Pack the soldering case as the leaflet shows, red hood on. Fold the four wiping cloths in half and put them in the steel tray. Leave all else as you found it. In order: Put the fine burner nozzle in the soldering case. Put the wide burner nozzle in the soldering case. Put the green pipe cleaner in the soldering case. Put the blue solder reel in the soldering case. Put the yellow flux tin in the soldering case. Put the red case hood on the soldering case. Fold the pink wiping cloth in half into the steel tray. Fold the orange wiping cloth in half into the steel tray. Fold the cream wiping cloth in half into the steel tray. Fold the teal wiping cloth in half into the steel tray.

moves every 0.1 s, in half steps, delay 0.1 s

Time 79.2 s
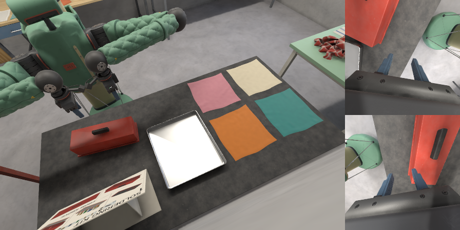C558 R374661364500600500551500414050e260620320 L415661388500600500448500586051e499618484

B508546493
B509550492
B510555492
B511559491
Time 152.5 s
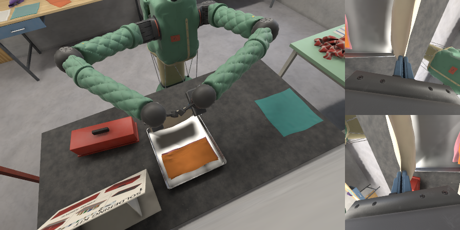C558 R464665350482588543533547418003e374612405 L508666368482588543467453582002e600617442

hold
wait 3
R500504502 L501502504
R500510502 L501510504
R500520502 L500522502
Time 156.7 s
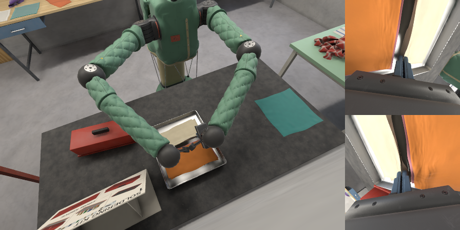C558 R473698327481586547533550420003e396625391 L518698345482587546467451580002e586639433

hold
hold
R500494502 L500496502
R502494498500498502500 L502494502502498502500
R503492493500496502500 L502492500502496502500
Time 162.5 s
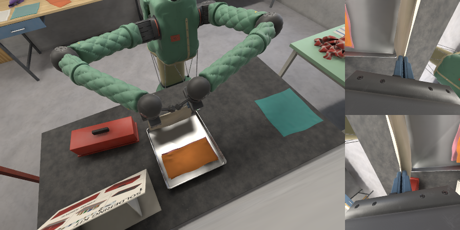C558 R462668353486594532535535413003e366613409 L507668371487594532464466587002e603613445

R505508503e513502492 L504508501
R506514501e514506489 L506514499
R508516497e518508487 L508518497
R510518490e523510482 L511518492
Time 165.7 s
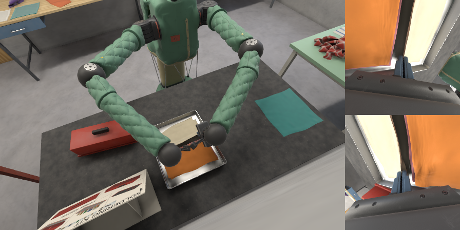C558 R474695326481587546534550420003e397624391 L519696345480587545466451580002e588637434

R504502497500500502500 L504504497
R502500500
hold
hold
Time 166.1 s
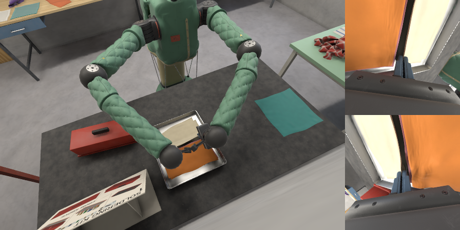C558 R475697325480587546534550420003e399625390 L519697344481587546466450580002e586638433

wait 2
R499490508e517502495 L499490508
R498482513 L497482515
R495470519498500498500 L496472521498500500500
R492464526 L494466525e498488500
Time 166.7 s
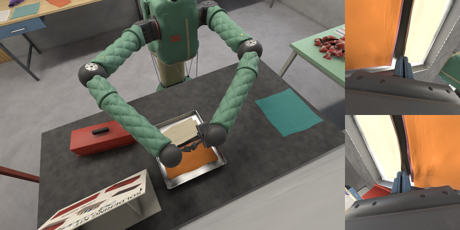C558 R475695326480587546533550420003e398623391 L519695345481587545466451580002e587637434

R491462528496500499500 L493462528498500498500e501484504
R493464528 L491462528496500499500
R490464526498500498500 L493464528496500499500
R492464526498500498500 L493464528
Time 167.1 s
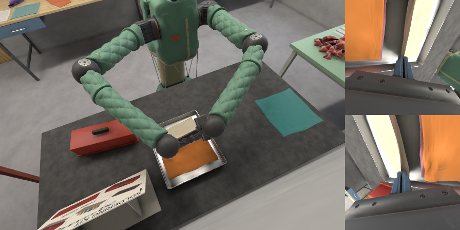C558 R472687332481588543534547419003e390619394 L517687351482589542465454581002e593630437

R493462528496500499500 L491466528498500498500
R491464528496500499500e487490508 L493464528
R491464530496500499500 L493464530496500499500
R491464530496500499500 L491466530496502499500e501482506
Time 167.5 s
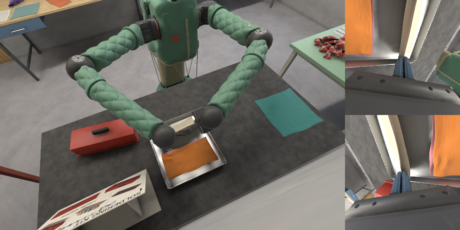C558 R471681336482590541535545418003e386617397 L515682355482589541465455582002e596627438

R489466532495500497500 L489466530493502497500
R487468533493502497500 L489468528493500497500
R487468533493502497500 L489470530493500497500
R490470534493502497500 L489470532493502497500
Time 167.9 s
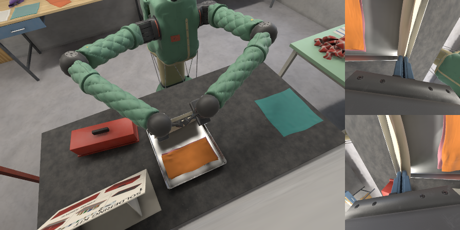C558 R468675343484592537535540415003e379614401 L513676361484592537464460584002e599621441

R490470534493502497500e478494514 L489468532491502497500
R488472535493502497500e478494514 L489472532493502497500
R487478533496500499500e482498511 L491480530496500499500
R489488528498500498500 L491488528
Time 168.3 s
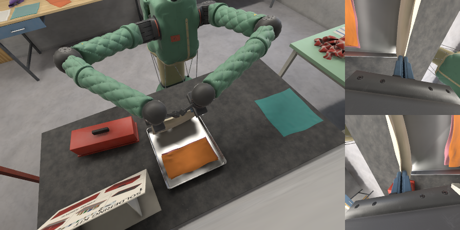C558 R465669350486594532535535413003e370612407 L510670368487594532465465587002e603615444

R492494522 L492494524
R495496515 L495496517
R498496511
hold
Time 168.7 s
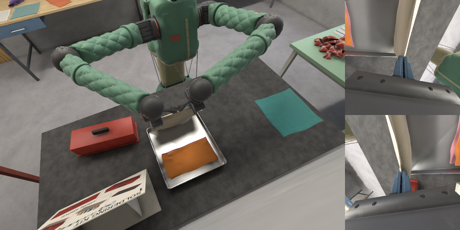C558 R464669353487594532535535413003e367613408 L509670371487594532464465587002e605615445

hold
L501498504
R500502502 L501504504e488508492
R502508502 L502508502
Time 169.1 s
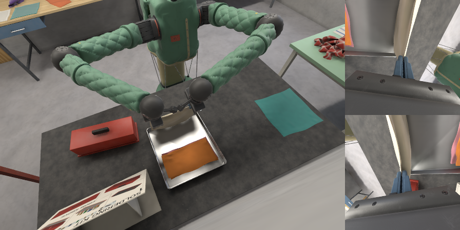C558 R464669353487594532535535413003e367613408 L509670371487594532464465587002e605615445

R503514495500498500500 L504514497
R506518489500496502500 L505518493500498500500
R509516482502496502500 L506518489502496500500
R512514478502494502500 L508512486502494502500
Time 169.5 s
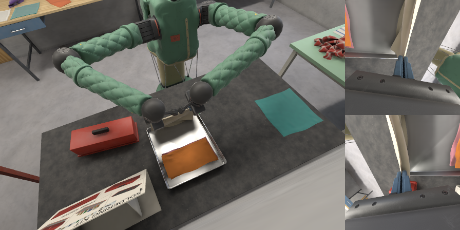C558 R465674351486593533536536414003e370614406 L510674369486593533463464586002e604616444

R512510476502492502500 L508512486502492502500
R512510476502494502500e544504474 L508510486502494502500
R510512478502496502500 L508512486502496502500
R511514480502498502500 L507514484504498501500
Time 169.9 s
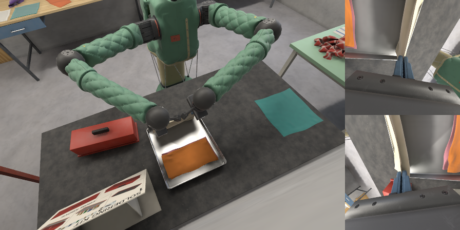C558 R467677345483592535540538417003e376614403 L511677366484593534460462584002e604620443

R509514482502498502500 L507516484504498501500
R509514482502498502500 L507516484e477526484
R509514482505498503500 L509514484502498502500e477524484
R511514482 L509514484503498504500e477526484
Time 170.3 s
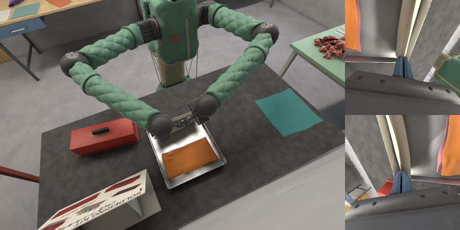C558 R469681341481591537540541418003e381616400 L512681362482591536460460582002e602623441

R511514482502500502500 L509516484505498503500
R509516482502500502500 L509516484
R509516484504498501500 L507514484502500502500
R507516484 L507516484502500502500
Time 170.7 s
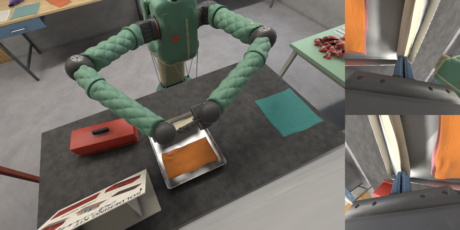C558 R471684337480590539540543419003e384617398 L514684358481590538459457581002e600625440

R507516484502500502500e543512478 L510518486504500501500
R507516484503500504500 L510518486
R510516486 L510518486502500502500
R508518486502500502500 L508518486502500502500
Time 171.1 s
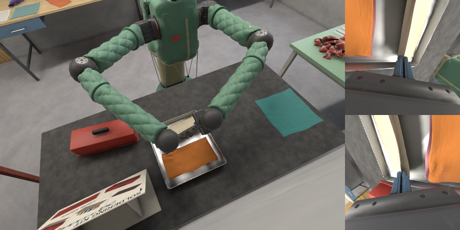C558 R472688333479589541539546420003e389618395 L516688355480589541460455580002e598629439

R508518486504500501500 L508518486502500502500
R508518486 L506518487502500502500
R508518486502500502500 L508518486504500501500
R507518484502500502500 L508518486504500501500e460530483
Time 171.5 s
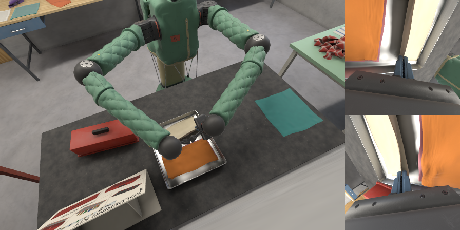C558 R474693329478588543539548421003e395622392 L517693351479588543461452578002e594635436

R506514487502500502500 L508516488e465528484
R506512491502500502500 L506512491500500502500e469528485
R505506495 L505508493500500502500e469522487
R504504497 L503504495e469520487
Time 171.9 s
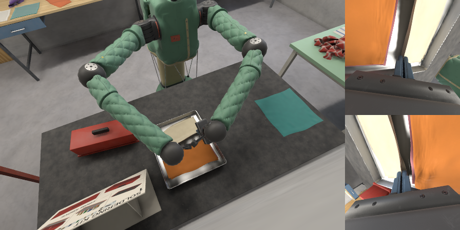C558 R475696327478587545538550422003e398624391 L518697348478587544461450578002e592637435

R500500500500500502500 L502500500
hold
hold
L500496502502500500500
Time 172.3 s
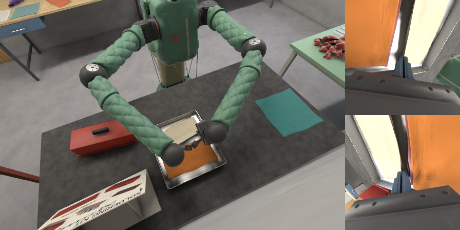C558 R475697326477586545538550422003e399624390 L518697348478587544461450578002e592637435

hold
R500496502
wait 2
R500496502500500500513 L503496504500500500513
R500496502
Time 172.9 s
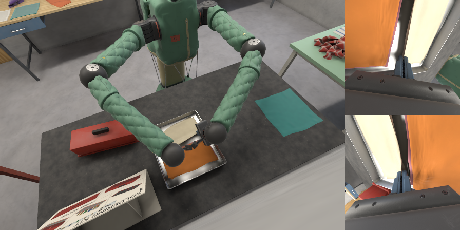C558 R475697326477586545538550422003e399624390 L518697348478586545461450577002e591637435

hold
L501498504
L501496504
R502490502 L502492502
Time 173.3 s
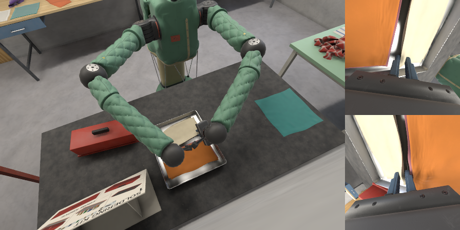C558 R475697326477586545538550422016e399624390 L518697348478586545461450577015e591637435

R504484497 L504486497
R507478493 L505480493
R508474490 L506472491
R510466488e539500489 L508466488
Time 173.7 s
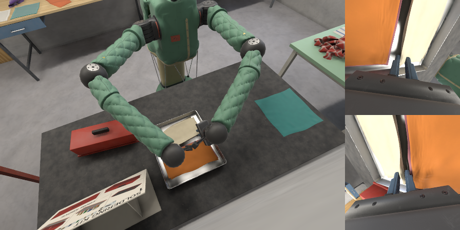C558 R476694325477586545538550422016e401623390 L519695346478586545461450577015e590636435

R508464486e539496491 L508464488
R507472493 L507474493
hold
R500496502
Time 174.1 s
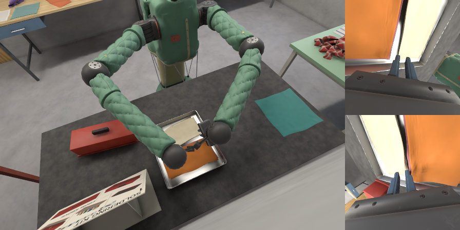C558 R477689322477586545538550422016e403621390 L520689344478586545461450577015e588635434

L500498502
hold
hold
R506462499 L506464499
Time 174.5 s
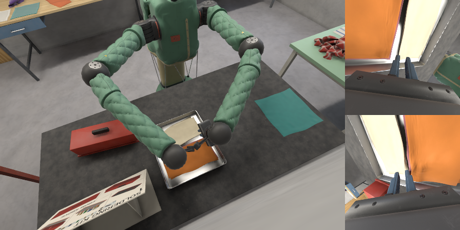C558 R477689322477586545538550422016e403621390 L520690344478586545461450577015e587635434

R513432494 L511432494498500500500e466482494
R533428500498500498500 L531426501496500499500e486472498
R551446513495500497504 L551444511496500499504e514480510
R569472524493500497500 L573470520494500499500e541492513
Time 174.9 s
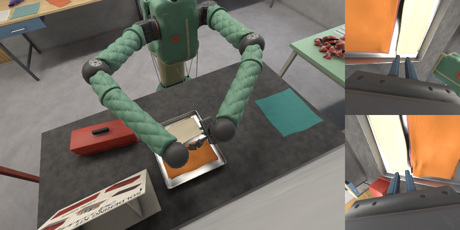C558 R480680321478587544538550422016e406617390 L523680343478587544461451578015e588629435

R578492529493502497506 L579490525493502497506e552500521
R579500531493502497500 L580502529493502497500e554504519
R577500531491502497500 L579502531493502497500e557506522
R581498532491502495500 L581498530491502495500e557502526
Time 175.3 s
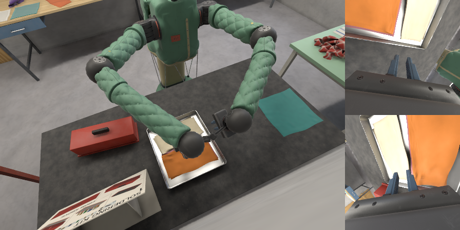C558 R497677327480589540539545419022e414614389 L540677347480589540461455581021e606624443

R581498534491502495504e555504490 L581496530491502495504e555502527
R579500535493502495500e557504490 L581498530491502497500e552504527
R579500533493502497500e559506492 L581500530493502497500e550506528
R579500531493502497500e559510492 L582502530493502497500e548508528
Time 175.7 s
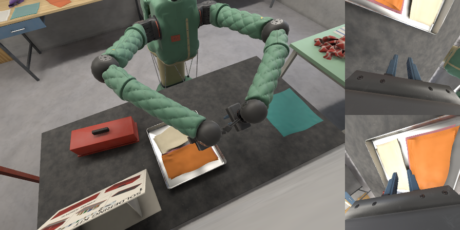C558 R511677332482592535539540417026e419612389 L555677352483592535461461583025e617622449

R581498532491502495504e561508491 L580500529493502495504e548506530
R579500533491502495500e562508493 L581500530491502495500e548508530
R579500533491502497500e566508494 L581498530491502497500e546508532
R579498531493502497500e566510494 L581498530493502497500e540508533
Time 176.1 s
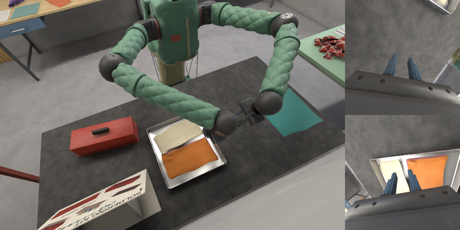C558 R528678338485594530538534414030e428611388 L571678358486594530461467586029e630621458

R579498531493502495503e566510496 L580500529493502497504e540508532
R579500531493502495500e566510496 L578500529493502497500e539510536
R579500531491502495500e569510498 L580500529491502495500e541512535
R579500533491502497500e571510500 L578500529491502495500e536512534
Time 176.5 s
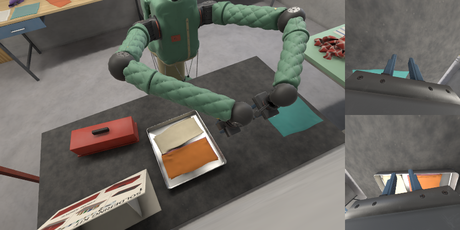C558 R547678345488596525538528412033e441610388 L590679364488596525462473588033e644620471

R577500531491502497504e571512502 L578500529493500497504e535512535
R577500531493502495500e574512503 L580498529493500497500e535512535
R579500531493502495500e574512503 L580498529493502495500e531512535
R577500533491502495500e576514505 L580498529491502495500e533512535
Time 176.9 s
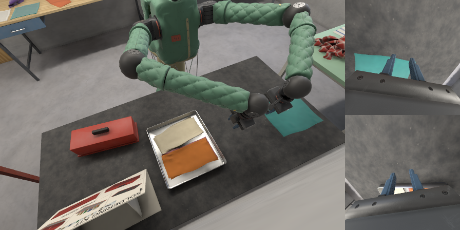C558 R563679351491598520537522410037e453609390 L607679370491598519462478590037e653620481

R577500531491502495504e576514507 L576498529491502497504e531512535
R577500531493502495500e577516509 L576500529493502497500e528514534
R579500531493502495500e579516512 L578500529493502495500e528514534
R575500532491500497500e580516514 L578500527493502495500e526516532
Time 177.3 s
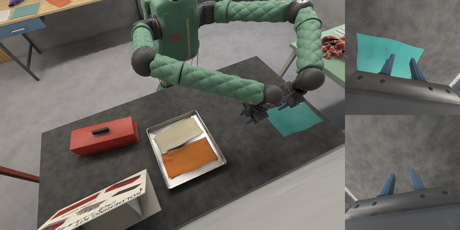C558 R580680357493599515536516408041e465609392 L624680375493599514463484592041e661621492

R575500532491502497504e580516516 L578500529493502495504e524516534
R576498529491502495500e580518518 L576498527493502495500e522514533
R577500531493502495500e581520520 L578498529491502495500e522516535
R574498530493502495500e581520522 L578498527491502497500e522516533
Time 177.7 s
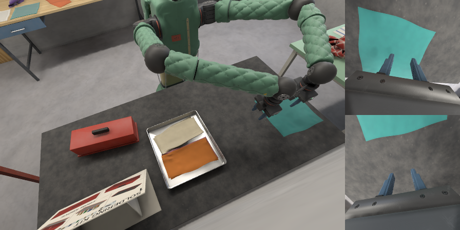C558 R596680363495599509536510407045e479609396 L640681381496600509464490593045e667622502

R575498532493502495504e583522524 L578498529491502497504e520516533
R577500531491502495500e584524528 L578498527493502495500e518516531
R574506530491500495500e584528530 L574502528493500495500e519520527
R568520527491500495500e580534527 L567520525493500495500e516524524
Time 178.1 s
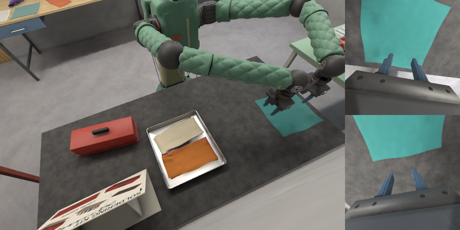C558 R612681369498600504535504406049e492610401 L657681386498600503465496594049e672624512

R555540523493502497500e571544520 L554540521493502497500e511530516
R529554513e551548511 L532554511
R511558504 L511558504
R498550500 L498552502
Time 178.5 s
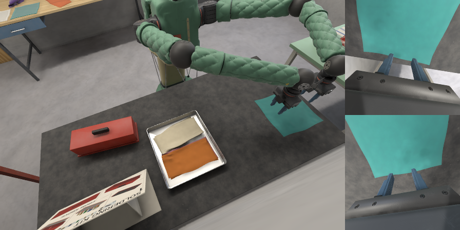C558 R622688373499600500534501406049e499613403 L667689389500600500466500594049e675627516

R496542503 L496540503
R496530503 L498528502
R498520502 L496520503
R498508500
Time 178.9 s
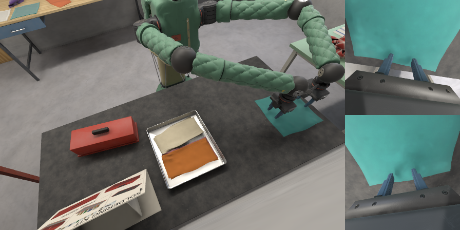C558 R622699373499600500534501406049e500619401 L667699390500600500466500594049e676632516

L496500501
hold
hold
hold
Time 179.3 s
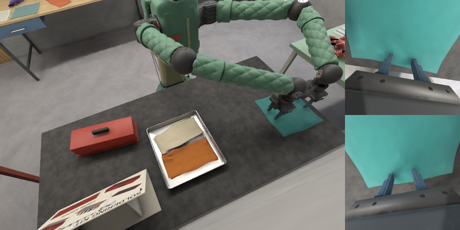C558 R622700373499600500534501406049e500620401 L667700390500600500466500594049e676632516

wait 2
R496498501 L496496501
R494498501 L494496499
hold
R496496501
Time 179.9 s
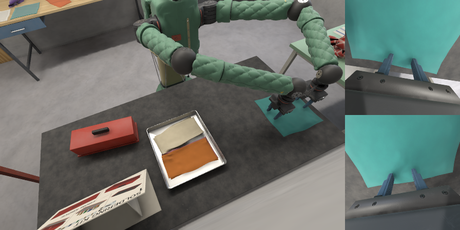C558 R622700373499600500534501406049e500620401 L666700389500600500466500594049e675632516

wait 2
R498498500 L498496500
R498498498 L498496498
R497500496 L498498498
L498500498
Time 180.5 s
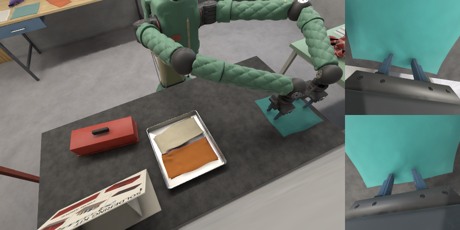C558 R622700372499600500534501406049e500620401 L666700389500600500466500594049e675632516

R496502499e519518507 L498502500
R496502501 L498502500
R498502500 L498502502
R498502502 L498500500
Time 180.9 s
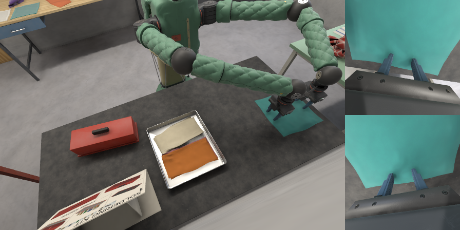C558 R622701372499600500534501406049e500620401 L667701389500600500466500594049e675633515

R498500502500500500503 L498500500
hold
hold
hold
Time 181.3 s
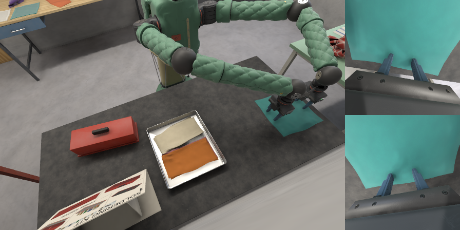C558 R622701372499600500534500406051e500620401 L666701389500600500466500594049e675633515

R498500500500500498497
hold
hold
hold
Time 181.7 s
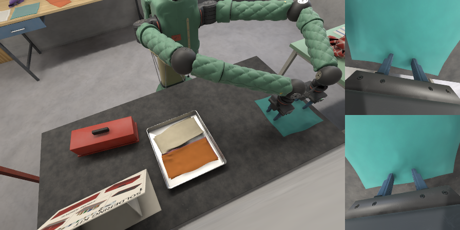C558 R622701372500600500534500406049e500620401 L666701389500600500466500594049e675633515

R498500500500500500496 L498500502500500500495
hold
hold
hold
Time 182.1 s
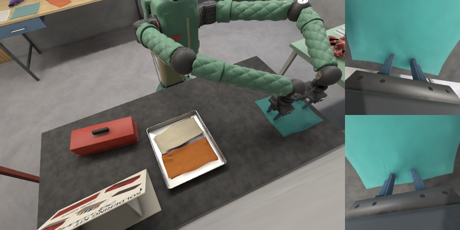C558 R622701372499600500534500406045e500620401 L666701389500600500466500594044e675633515

R496500503500500500494 L498500500500500500494
hold
R496500501500498500494 L496500503500500500494
Le495504483
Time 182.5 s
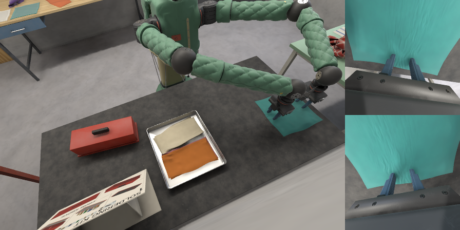C558 R622701372499600500534500406034e500620401 L666701389500600500466500594033e675633515

hold
hold
hold
R498500502500500500494 L498500500500500500495
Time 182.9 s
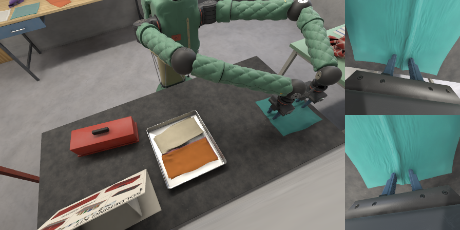C558 R622701372499600500535500406033e500620401 L666701389500600500466500594033e675632515

hold
hold
hold
R496500501502500500495 L498500502500498500494
hold
